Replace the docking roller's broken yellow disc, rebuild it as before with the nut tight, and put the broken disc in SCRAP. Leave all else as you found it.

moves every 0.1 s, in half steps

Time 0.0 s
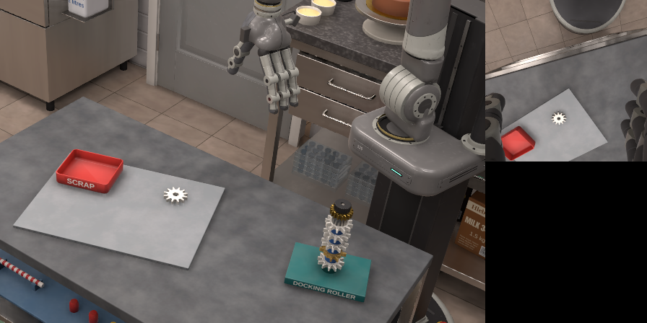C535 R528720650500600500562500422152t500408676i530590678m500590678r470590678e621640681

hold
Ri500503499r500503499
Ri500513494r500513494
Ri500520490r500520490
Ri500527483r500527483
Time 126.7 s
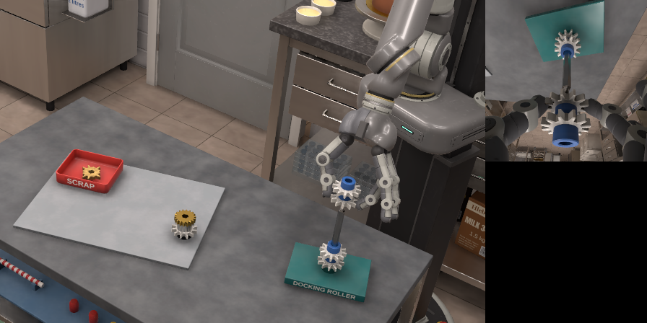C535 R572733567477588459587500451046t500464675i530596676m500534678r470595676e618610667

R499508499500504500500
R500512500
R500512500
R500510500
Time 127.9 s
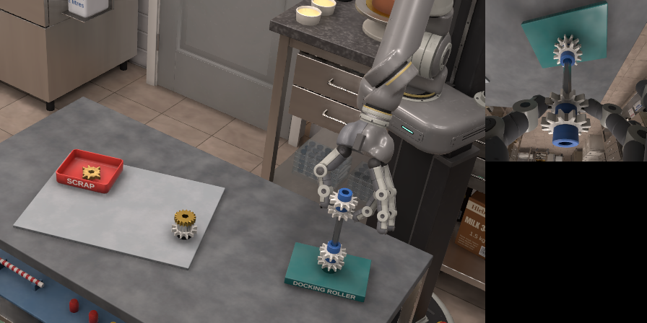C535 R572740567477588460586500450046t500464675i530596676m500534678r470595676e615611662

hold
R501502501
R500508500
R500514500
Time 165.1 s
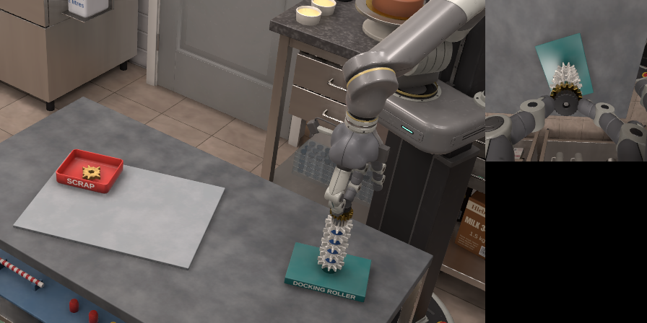C535 R572735566500600500563500577028t500473676i530595676m500525678r470597676e642629625

R501500501500608500500
R501500501500596500500t500507498m500490497
R500500500500556500500t500502499m500497499
R501500501500518500500t500499500m500501500
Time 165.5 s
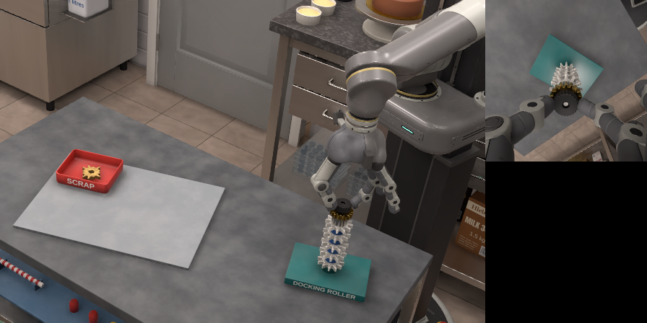C535 R572735566500600500597500522029t500473676i530595676m500525678r470597676e651637618

Rt500498500m500502500
Rt500497500m500504500
hold
R499500501t500498500
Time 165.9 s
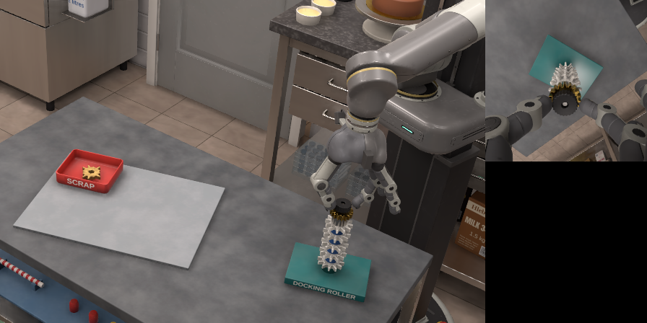C535 R572735566500600500598500521036t500469676i530595676m500528678r470597676e651637618

hold
R500500500500490500500i500510495r500509495
R500500500500450500500i500519489r500516490
R499500501500410500500i500520488m500501500r500516490
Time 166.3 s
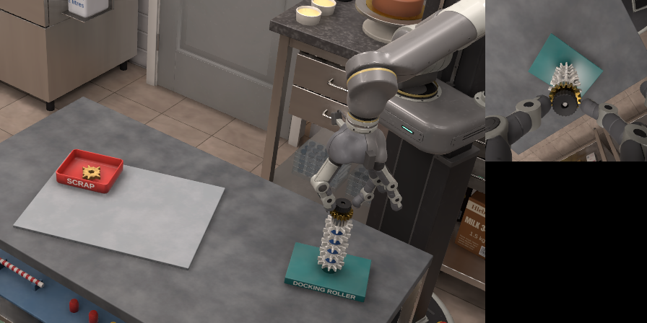C535 R572736566500600500593500537038t500468676i530604672m500529678r470605672e649635619

R497498503500394500500i500518488r500516489
R500498500500392500500i500511492r500513490
R501500499500392500500i500507494r500509493
R499500499500392500500i500504496r500505496
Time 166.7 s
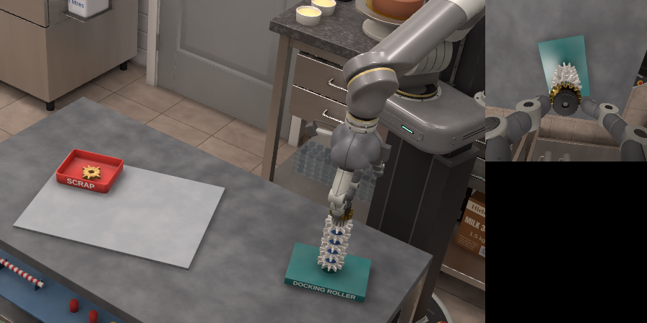C535 R572736566500600500535500594038t500468676i530621660m500530678r470622659e639627627

R497498500500394500500r500502498
R499498501500394500500
R501500501500392500500i500501499r500501499
R501500501500392500500
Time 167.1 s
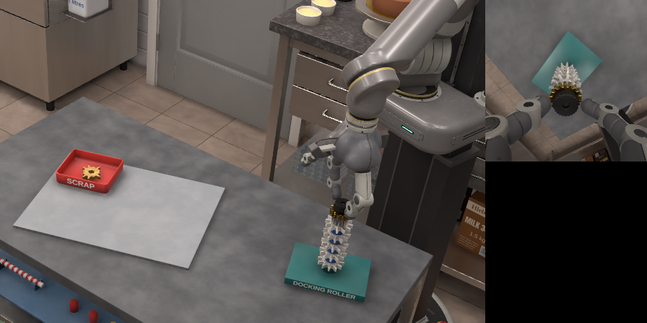C535 R572735566500600501455499589038t500468676i530624657m500530678r470621660e630622632

R500500500500394500500r500505496
R500500500499394499500
R500498500499394499500r500501499
R499498501500394500500
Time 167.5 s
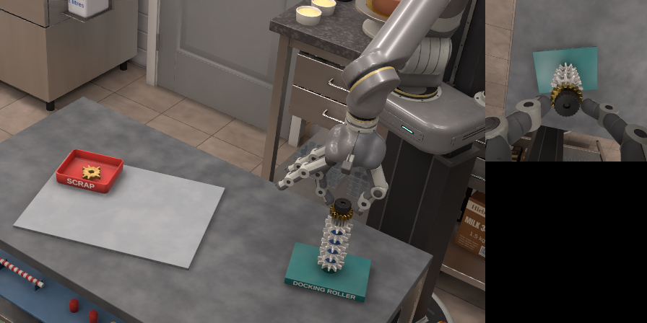C535 R572735566500600500404500527038t500468676i530624657m500530678r470625657e624620636

R500500500500396500500e484496509
R500500500500396500500
R500500500500398500500
R499500501500398500500
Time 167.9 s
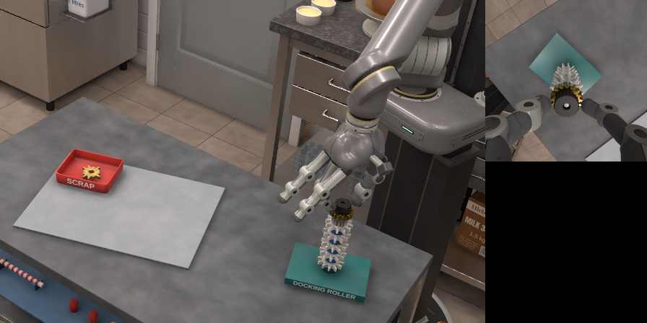C535 R572735566500600500414500450038t500468676i530624657m500530678r470625657e619619639

R499500501500398500500
R500498500500398500500
R500500500501398499500
R500500500501400499500
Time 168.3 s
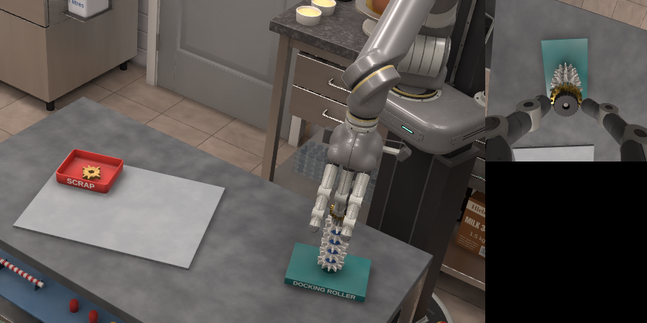C535 R572735566500600500475500403038t500468676i530624657m500530678r470624657e615618641

R500500500500398500500
R500500500500398500500
R500500503500398500500e491500505
R500500500500398500500
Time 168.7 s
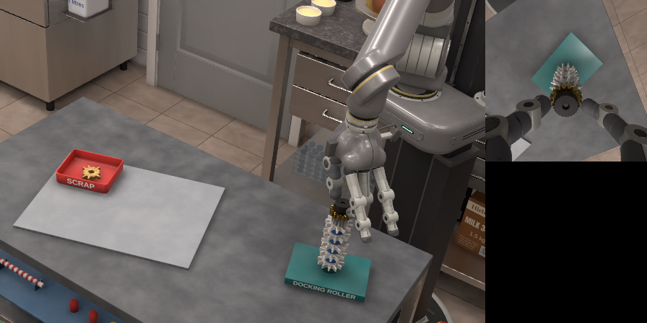C535 R571735566500600500551500414038t500468676i530624657m500530678r470624657e612618642

R500498500500398500500
R500498500500398500500
R500500500500398500500
R500500500500398500500
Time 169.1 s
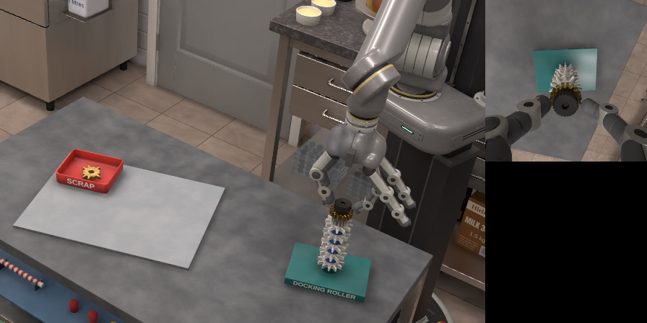C535 R572735566500600500597500476038t500468676i530624657m500530678r470624657e609618644

R500500500500398500500
R499500501500398500500
R499500501500412500500
R500500500500450500500
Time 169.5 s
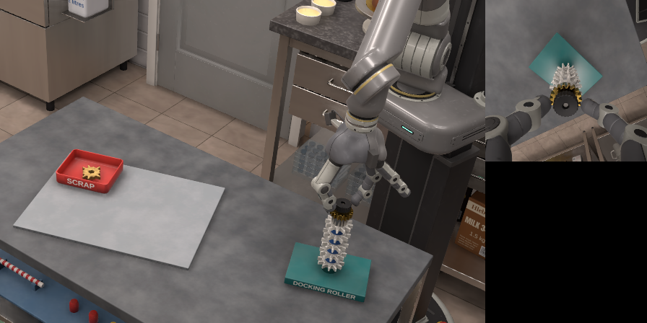C535 R571735566500600500588500548038t500468676i530624657m500530678r470624657e606618646

hold
hold
hold
Rt500505500m500496500
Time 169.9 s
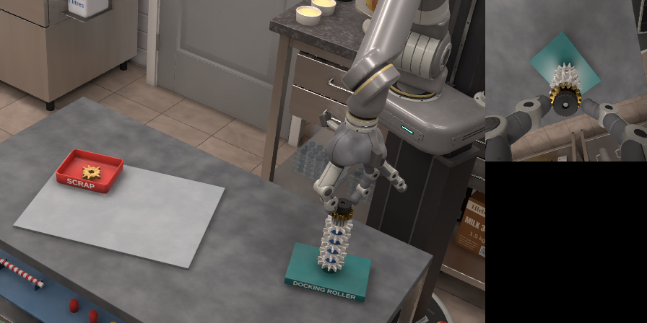C535 R571735566500600500584500554038t500468676i530624657m500530678r470624657e605618646

hold
Rt500505500m500496500
Rt500501500m500496500
Rm500496500
Rt500503499i500500501m500497499
Rt500508498i500497503m500493498r500497503
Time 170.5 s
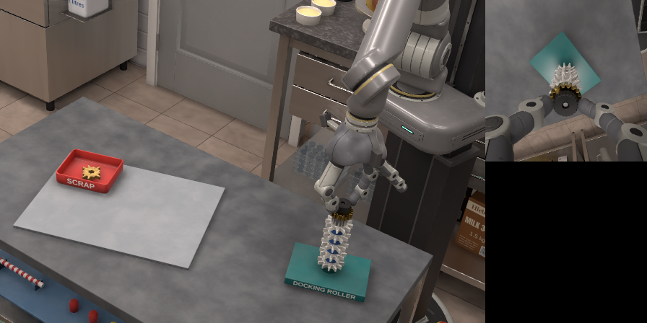C535 R572735566500600500584500554030t500471676i530625656m500525678r470624657e605618646

Rt500511497i500493506m500487496r500493506
R500500500500512500500t500511496i500493506m500487495r500493506
R500500500500552500500t500511496i500492506m500486495r500492506e513500494
R500500500500588500500t500511497i500492506r500492506
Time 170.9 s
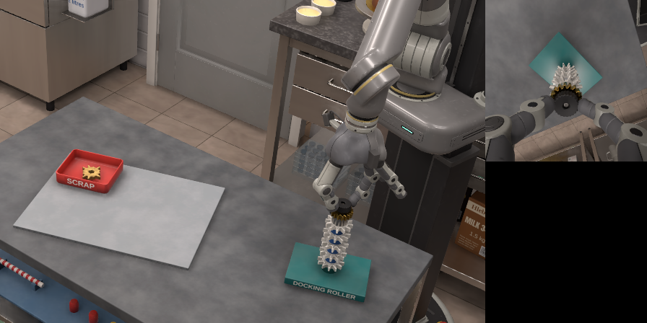C535 R571736566500600500592500538028t500474676i530617663m500525677r470617664e606618645

R501498501500602500500i500492506r500492506
R501498501500602500500i500492505r500492505
R500500500500602500500i500492505r500492505
R500500500500602500500i500492505
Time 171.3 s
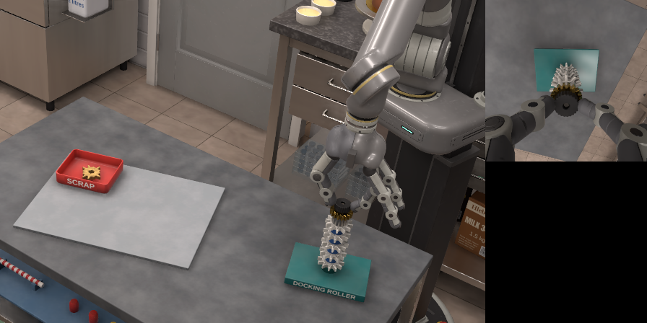C535 R571736566500600500592500462028t500474676i530607670m500525677r470607671e609618644

R501500501500604500500i500492505r500494503
R501500501500604500500i500493504
R500500500500602500500i500496502r500495502e520500490
R500500500500602500500i500498501r500495502
